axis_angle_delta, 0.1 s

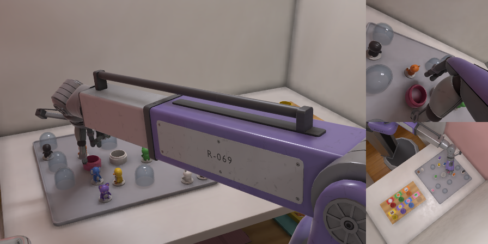R 751 -264 56, 0 0 -100, 36 -93 0, 73, tips 15 3 122, 24 91 122, 6 91 123, -9 31 79, -18 32 70. Base. Camera 60 447 605, 44 -78 -43, -87 -49 0

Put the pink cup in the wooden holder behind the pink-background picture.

position: 0.0 -0.1 -2.1; rotation: -0.27 -0.93 -0.23 0.1; gripper: 5.4; thumb: 0.0 1.0 0.0; index: 0.0 -1.1 0.0; middle: 0.0 -1.2 0.0; ring: 0.0 0.0 -0.1; little: 0.0 0.0 0.1
base: 0.0 0.0 0.0
